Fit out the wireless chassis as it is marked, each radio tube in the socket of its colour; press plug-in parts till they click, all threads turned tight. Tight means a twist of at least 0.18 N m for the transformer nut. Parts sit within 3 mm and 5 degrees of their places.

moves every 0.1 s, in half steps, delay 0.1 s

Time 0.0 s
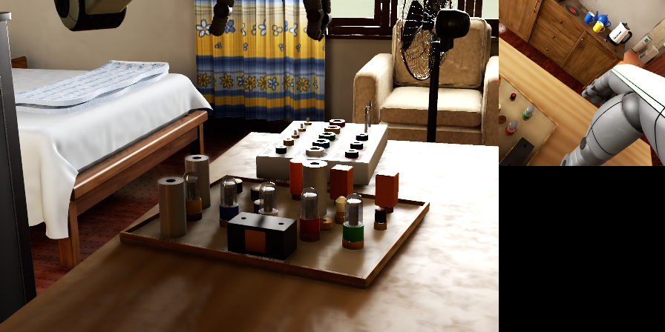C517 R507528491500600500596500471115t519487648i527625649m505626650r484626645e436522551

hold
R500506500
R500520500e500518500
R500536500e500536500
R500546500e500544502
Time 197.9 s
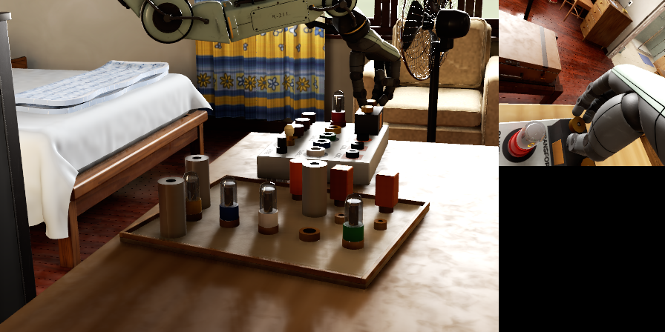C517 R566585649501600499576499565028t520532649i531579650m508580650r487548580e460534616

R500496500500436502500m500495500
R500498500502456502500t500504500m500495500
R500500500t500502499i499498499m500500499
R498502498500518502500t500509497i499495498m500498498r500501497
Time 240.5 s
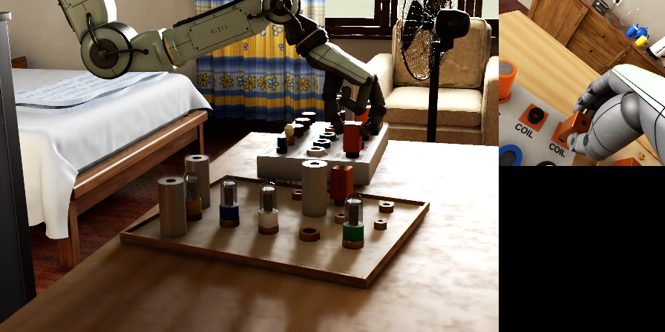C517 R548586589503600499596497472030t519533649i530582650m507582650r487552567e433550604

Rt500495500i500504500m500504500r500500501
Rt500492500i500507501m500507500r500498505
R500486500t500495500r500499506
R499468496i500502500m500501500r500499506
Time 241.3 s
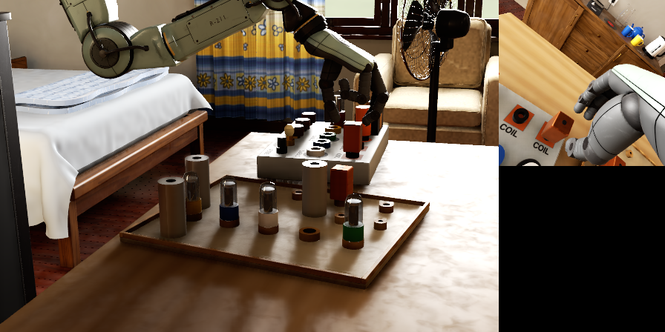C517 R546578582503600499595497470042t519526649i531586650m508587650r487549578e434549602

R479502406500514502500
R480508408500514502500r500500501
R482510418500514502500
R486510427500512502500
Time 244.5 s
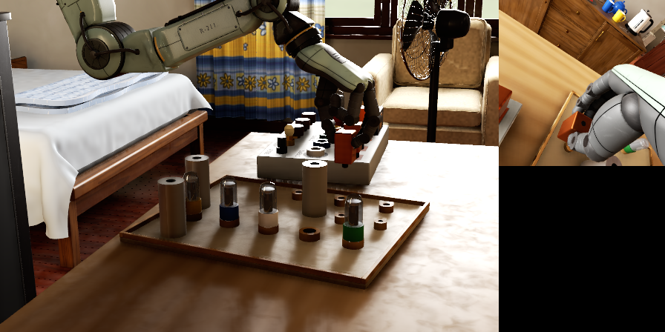C517 R542581560500600500590500457025t519534648i531577650m509579649r487549571e434549595

R521440584500492502500
R521440584502492500500
R521440586502492500500r500502499
R521444588500492502500
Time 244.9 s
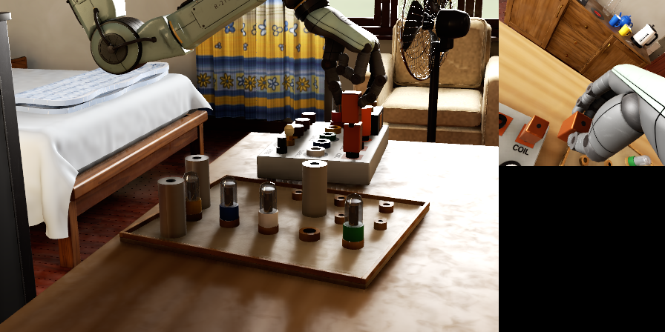C517 R546567579500600500592500462025t519534648i531577650m509579649r487550568e439547600

R523452587500494502500
R521488586502494500500
R519526578502494500500
R512558553500496500500
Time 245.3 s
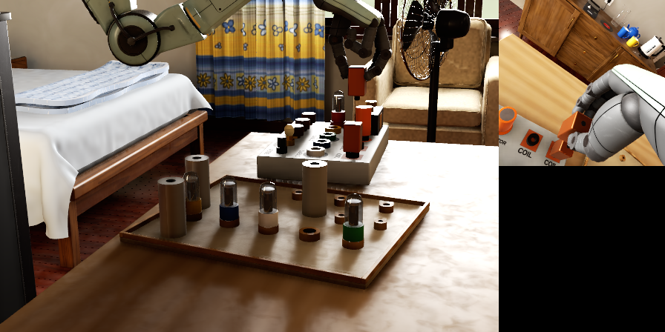C517 R551561598500600500594500466025t519534648i531577650m509579649r487552568e445544606

R505570527
R502568510
R501558504
R498546502
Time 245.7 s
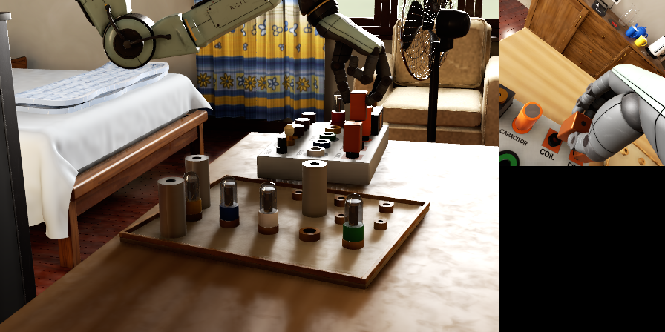C517 R553576604500600500595500467025t519534648i531577650m509579649r487552568e442546609

R500532500
R500516500
hold
hold
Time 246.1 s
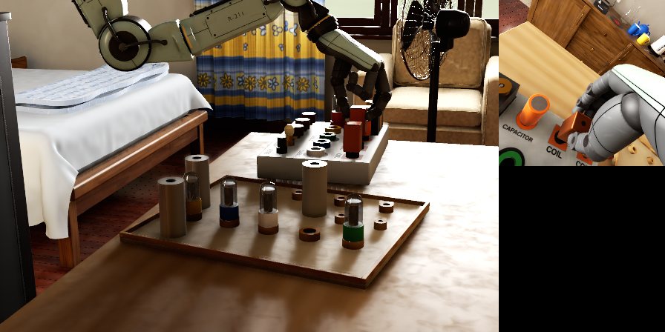C517 R553582605500600500595500467025t519534648i531577650m509579649r487552568e440547609

hold
R500504498
R500508498502502500500
R498508498
R498508500
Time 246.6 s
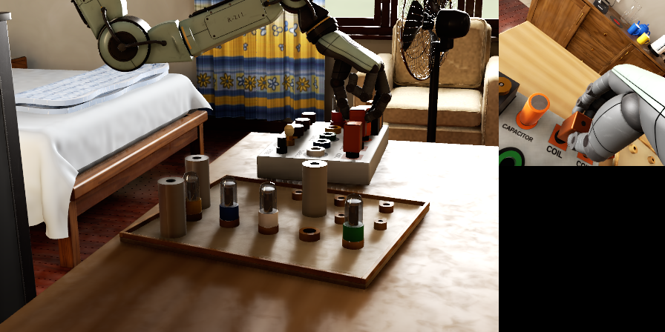C517 R553582604500600500594500467025t519534648i531577650m509579649r487552568e439547609

R500508500
R500506500
R500504500
hold
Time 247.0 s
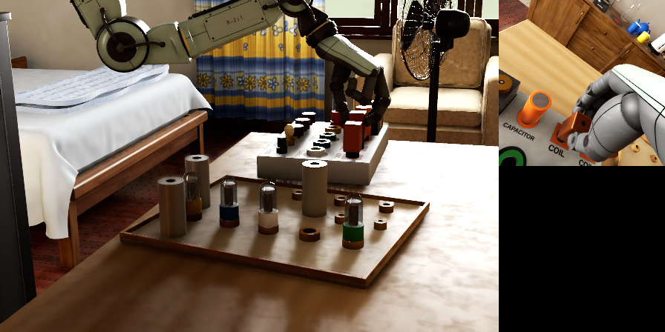C517 R553584604500600501594500467025t519534648i531577650m509579649r487552568e439547609

hold
hold
R500510500
R500520500
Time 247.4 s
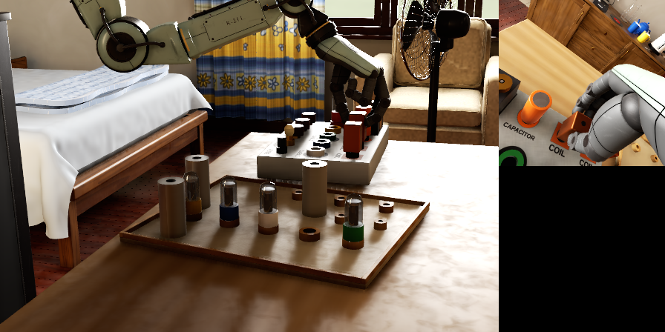C517 R553585604500600501594500467025t519534648i531577650m509579649r487552568e439548609

R500522500
R498530500t507542482
R500538500
R500546500t505542482
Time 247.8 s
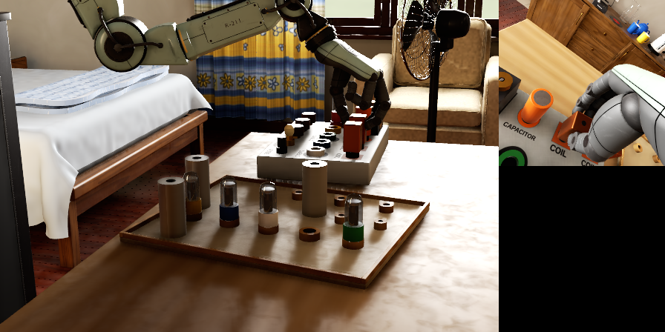C517 R553586604502600501594499467025t519534648i531577650m509579649r487552568e438548609

R498546500
hold
hold
R498532500
R498518500
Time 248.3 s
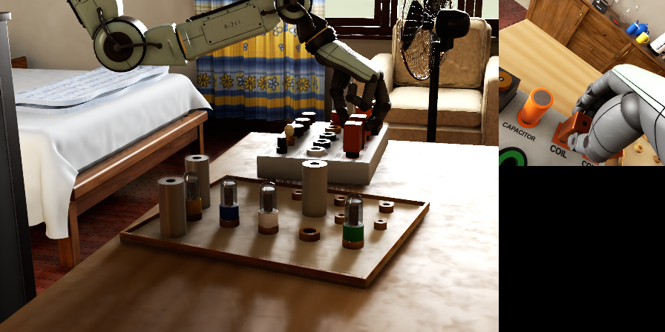C517 R553587604502600501594498466025t519533648i531576649m509578648r487552568e438548609

R498506500
R496496503
R496494503
hold
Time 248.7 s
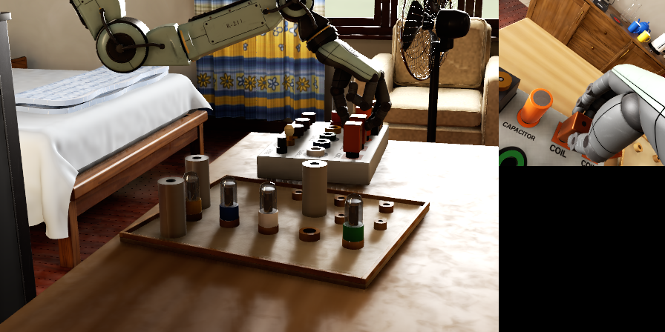C517 R553586604500600501594500466025t519533648i531576650m509578649r487552568e438548609

hold
R498496502t503523493i498488496m499489496
R498498500t500499500i500499500m500499500
Ri500501500m500501500
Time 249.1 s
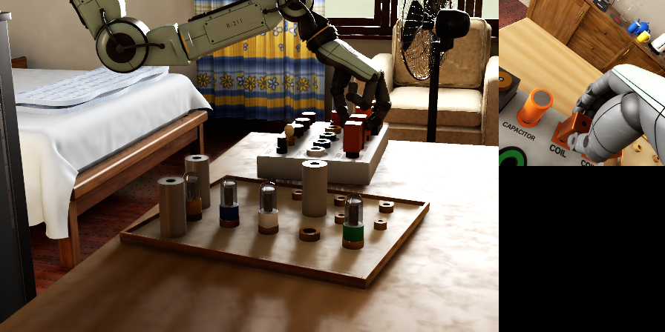C517 R553586604501600501594500466026t519532648i530577650m509578649r487552568e438548609

R498500502
R498502502500500502500t500500499
Rt500499500i500500499m500500499
R498504500t500495500i500504500m500504500r500500501
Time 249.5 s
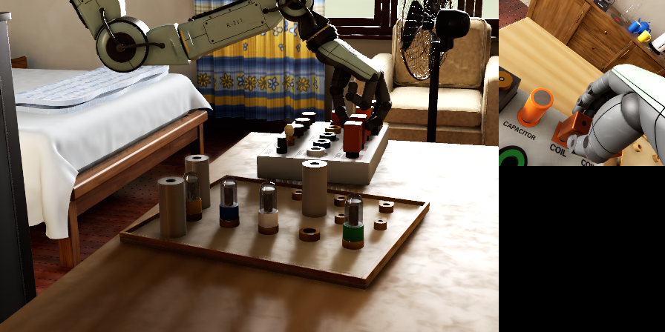C517 R553586604500600501594500466030t519531648i531579650m509581649r487552568e439548609

R498502500t500494500i500507500m499507500r500498505
R500484500t501496500i500507500m499507500r500497508
R499464496t501499500i500503500m499503500r500497508
R497458474t501501500m500499500r500499506
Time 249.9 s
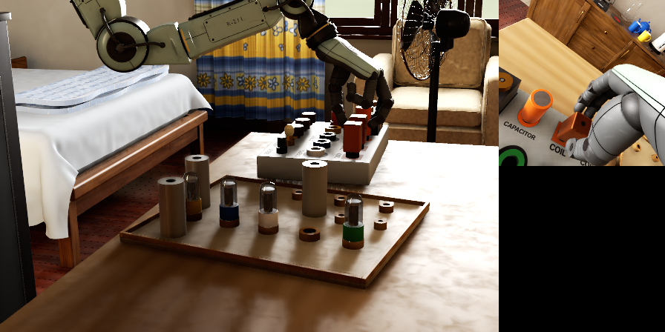C517 R553584604500600501594500467043t519525648i531586650m508588649r487549574e439547609

R494462448500502500500t500502500i500499500m500499500r500500504
R489470425500506500500t500502500i500498500m500497500
R486482407500508500500t501510499i499496500m500497500r500499500
R486490399500510500500t500500501i500499500m500500501r500500501
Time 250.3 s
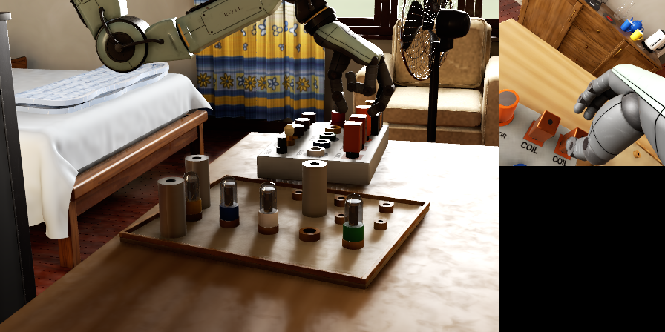C517 R551576592500600501593500464039t520527648i531585650m508586649r487549579e440547605

R486494397500510500500t500502500i500498500m500499500
R486496397498510500500t499497500i500501500m500499500
R486498399498510500500t500498500
R486500399500508500500i500501500
